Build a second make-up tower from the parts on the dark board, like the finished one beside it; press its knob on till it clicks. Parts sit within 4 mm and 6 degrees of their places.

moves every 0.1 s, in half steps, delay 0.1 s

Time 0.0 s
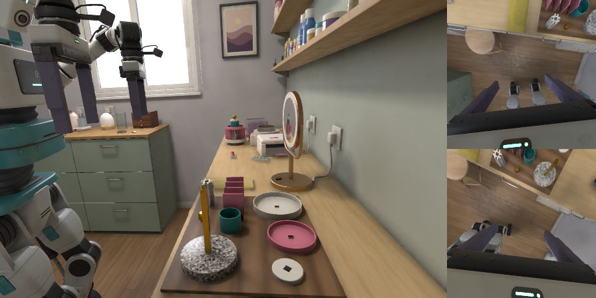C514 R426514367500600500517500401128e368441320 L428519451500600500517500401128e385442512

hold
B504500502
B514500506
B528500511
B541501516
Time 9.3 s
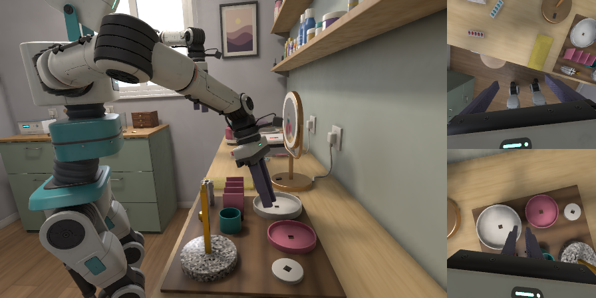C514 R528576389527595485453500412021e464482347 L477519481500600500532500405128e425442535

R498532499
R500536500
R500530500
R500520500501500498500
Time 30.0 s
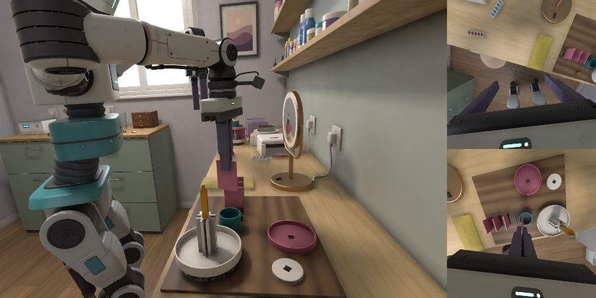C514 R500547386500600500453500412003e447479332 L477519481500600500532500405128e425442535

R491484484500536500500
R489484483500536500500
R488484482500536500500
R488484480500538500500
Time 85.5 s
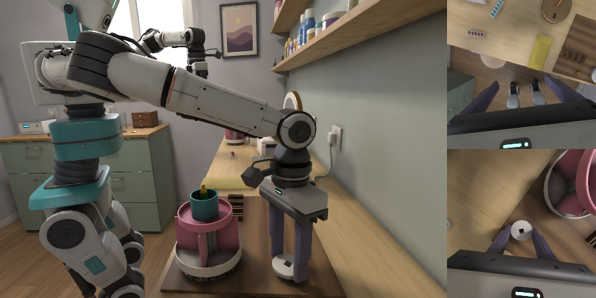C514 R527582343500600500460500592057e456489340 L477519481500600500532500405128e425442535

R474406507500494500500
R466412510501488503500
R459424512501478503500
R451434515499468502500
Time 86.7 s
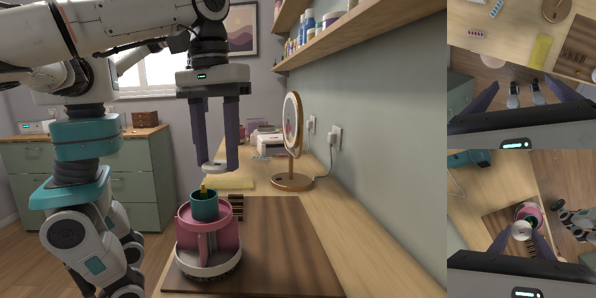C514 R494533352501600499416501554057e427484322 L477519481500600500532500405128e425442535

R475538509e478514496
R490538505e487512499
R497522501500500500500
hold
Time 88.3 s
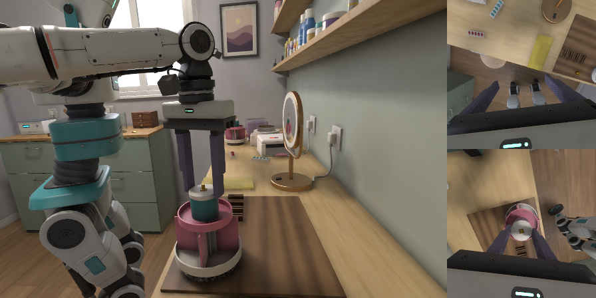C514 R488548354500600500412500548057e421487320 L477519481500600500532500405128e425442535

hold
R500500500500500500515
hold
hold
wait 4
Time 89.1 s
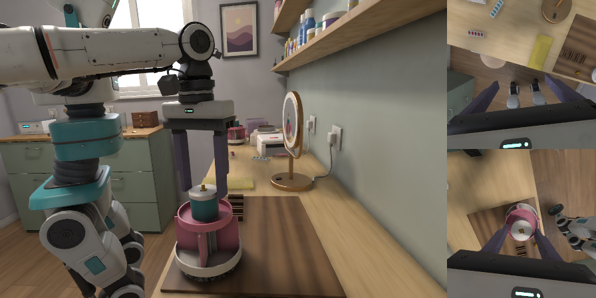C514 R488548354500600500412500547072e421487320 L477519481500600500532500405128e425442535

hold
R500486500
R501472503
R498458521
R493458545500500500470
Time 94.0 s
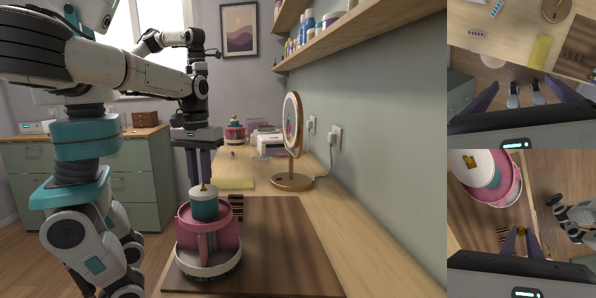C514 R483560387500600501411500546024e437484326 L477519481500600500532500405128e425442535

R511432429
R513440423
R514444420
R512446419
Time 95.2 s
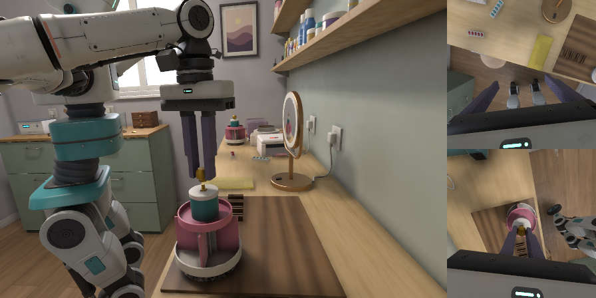C514 R488540354500600500411500546024e422487321 L477519481500600500532500405128e425442535

R500506500
R500510500
R500512500
R500512500
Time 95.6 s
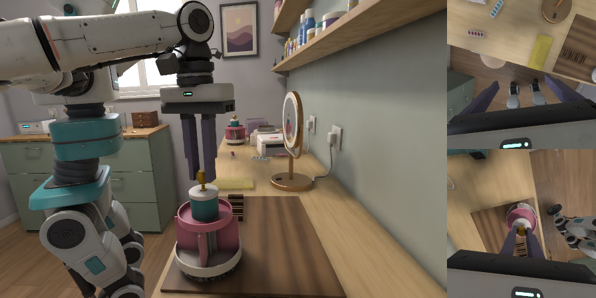C514 R488541354500600500411500546024e422487321 L477519481500600500532500405128e425442535

R498512499
R500512500
R500508500
hold
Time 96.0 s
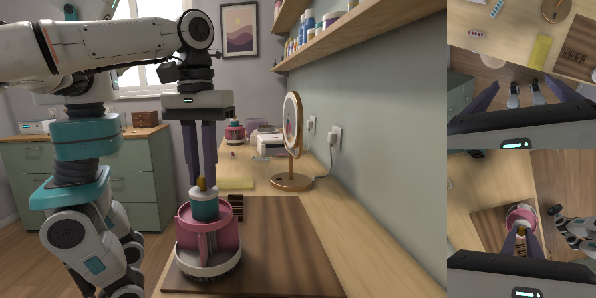C514 R488544354500600500411500546024e422487320 L477519481500600500532500405128e425442535

hold
R500500500500500500515
hold
hold
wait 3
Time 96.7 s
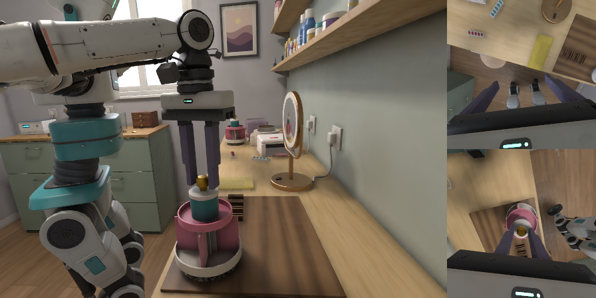C514 R488544354500600500411500546039e422487320 L477519481500600500532500405128e425442535

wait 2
R499490502
R499478502
R500474500498502499500
R500476500
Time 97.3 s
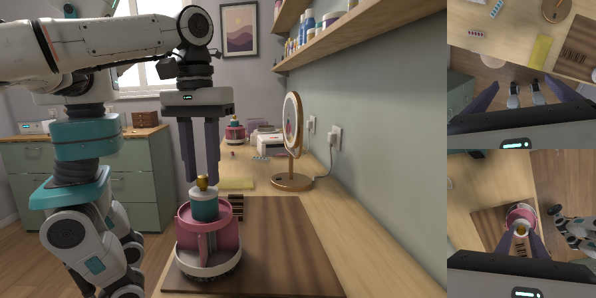C514 R488541354500600500411500546039e422487321 L477519481500600500532500405128e425442535

R500486500
R500494500
hold
R500500500500500500460
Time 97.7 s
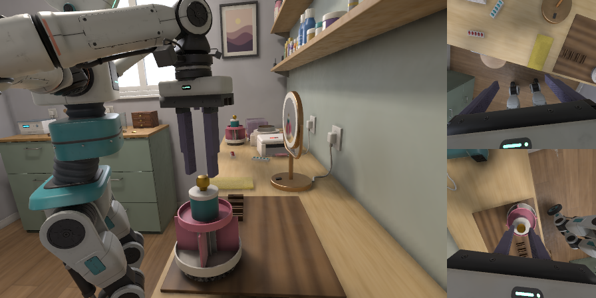C514 R488538354500600500412501547039e422487321 L477519481500600500532500405128e425442535

hold
hold
hold
hold
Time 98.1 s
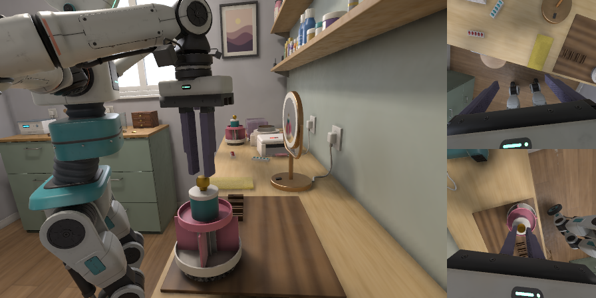C514 R488538354500600500412501547003e422487321 L477519481500600500532500405128e425442535

hold
R500502500
R500506500
R500512500
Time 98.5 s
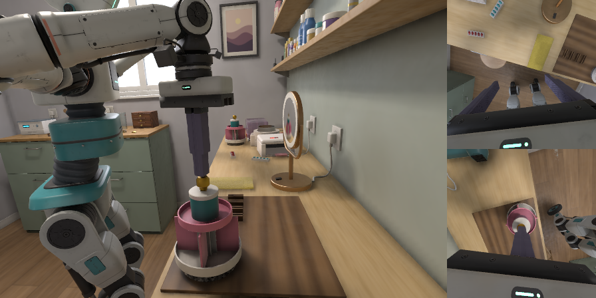C514 R488539354500600500412501547000e422487321 L477519481500600500532500405128e425442535

R500518500
R500524500
R501534498
R499540497
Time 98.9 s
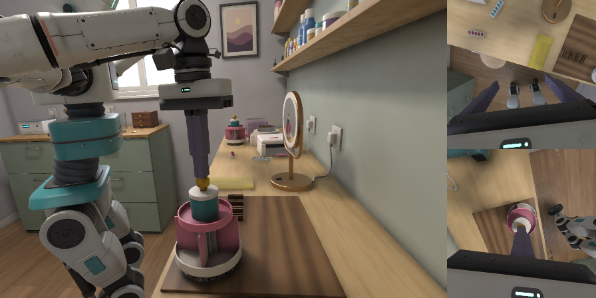C514 R488539354501600499412502547000e422487321 L477519482500600500532500405128e425442535

R499540497
hold
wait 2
R501528498
R501516498
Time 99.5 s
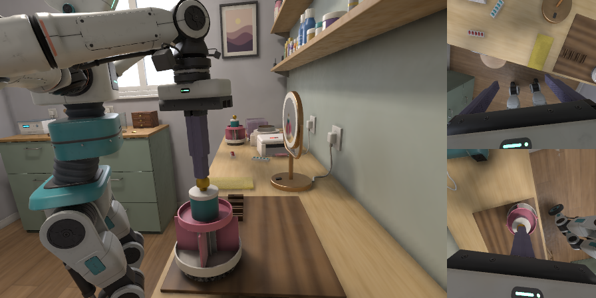C514 R488539354502600499412502547000e422487321 L476519482500600500532499405128e425442535

R501506498
R500496500501500503540
R500494500
hold
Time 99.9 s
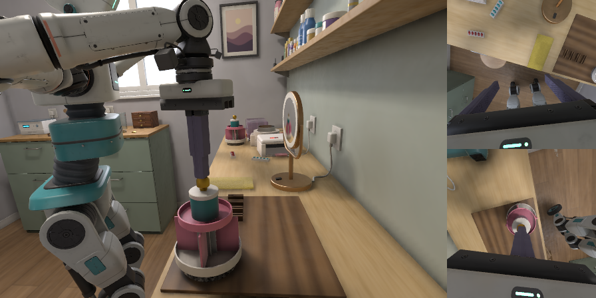C514 R488539354499600500412500547000e423487321 L477519481500600500532500405128e425442535

R500498500
hold
hold
hold
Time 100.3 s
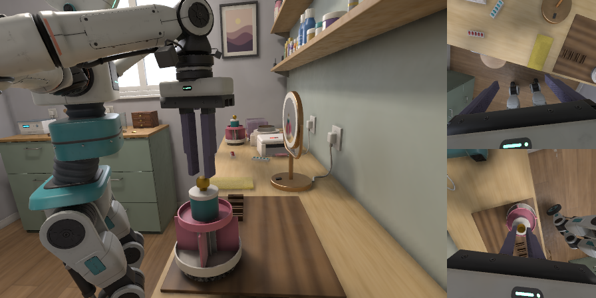C514 R488538354500600500412500547040e423486321 L477519481500600500532500405128e425442535

hold
R500502500
R500510500
R500520500
R500526500
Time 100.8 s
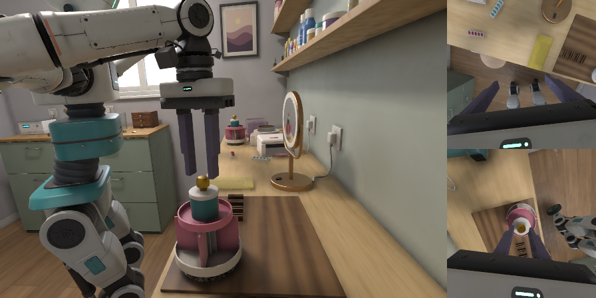C514 R488539354499600500412500547040e423486321 L477519481500600500532500405128e425442535

R500524500
R500514500
hold
hold
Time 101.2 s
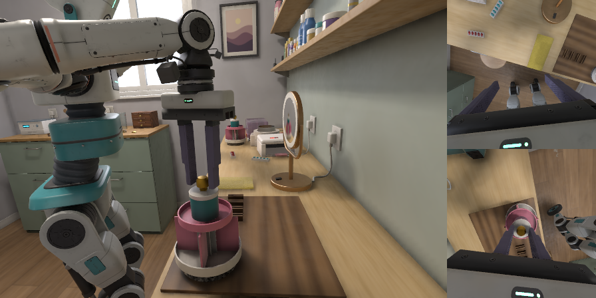C514 R488544354499600500412500547040e422487321 L477519481500600500532500405128e425442535

R500500500501500498460
hold
hold
hold
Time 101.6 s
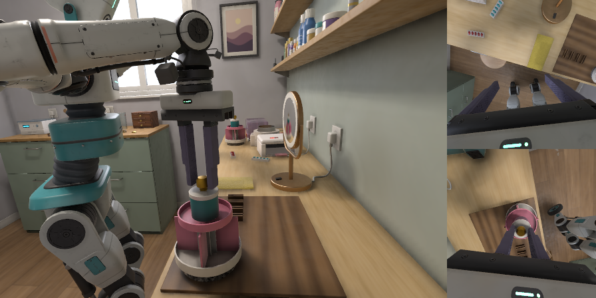C514 R488544354500600500412500547026e421487320 L477519481500600500532500405128e425442535

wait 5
R499496502
hold
hold
R499498502
R499500502500500500516
hold
hold
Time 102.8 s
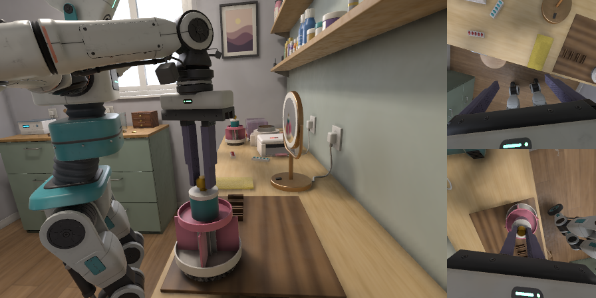C514 R488544354500600500412500547024e421487320 L477519481500600500532500405128e425442535

hold
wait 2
R501502498
hold
hold
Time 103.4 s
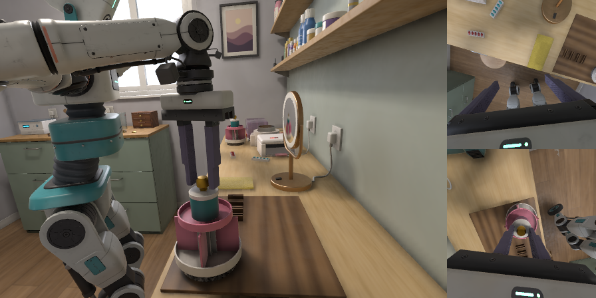C514 R488544354500600500412500547040e421487320 L477519481500600500532500405128e425442535

hold
R500484500
R498466499
R495444502
R487430506
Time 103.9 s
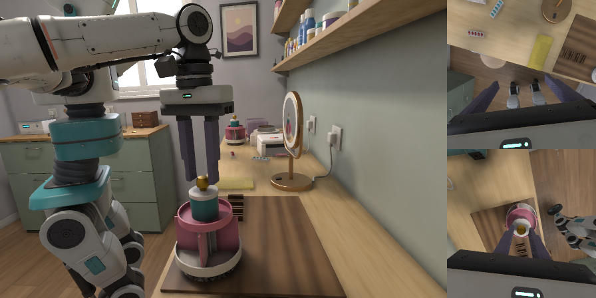C514 R488539354500600500412500547040e422486321 L477519481500600500532500405128e425442535

R468430515e505504504
R454440525499500502540e500508500
R455460521499500502540
R466478515499500502540
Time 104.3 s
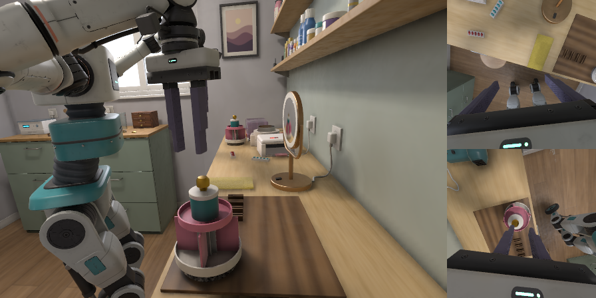C514 R480524358501600500412501547040e422487321 L477519481500600500532500405128e425442535

R484492509499500502540
R497498503500500500540
R499500502502500501540
R500500500502500501540
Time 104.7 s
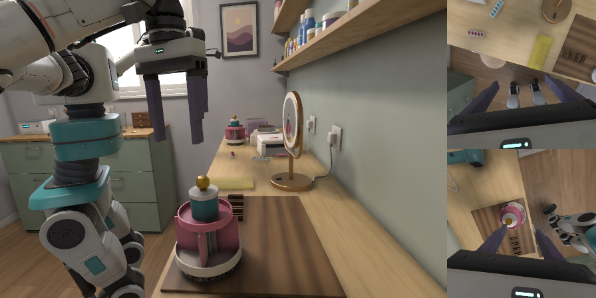C514 R477523359501600499412501547080e421488320 L477519481500600500532500405128e425442535

R500500500500500500540
R500502500500500500533
hold
hold
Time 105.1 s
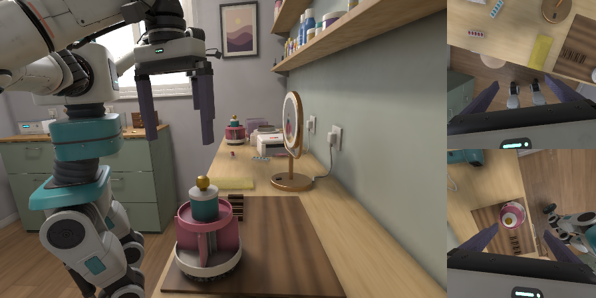C514 R477523360500600500412500547128e421488320 L477519481500600500532500405128e425442535

hold
hold
hold
hold
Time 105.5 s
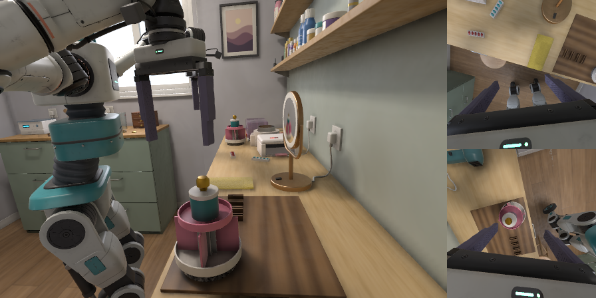C514 R477523360500600500412500547128e421488320 L477519481500600500532500405128e425442535

hold
hold
hold
hold
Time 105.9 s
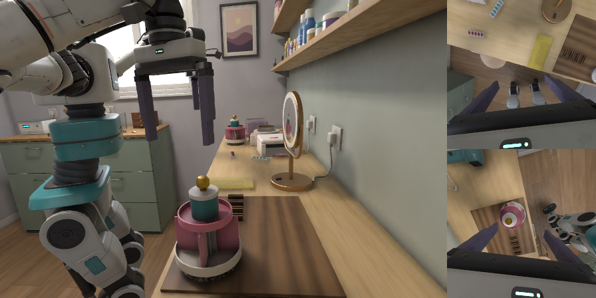C514 R477523360500600500412500547128e421488320 L477519481500600500532500405128e425442535

done
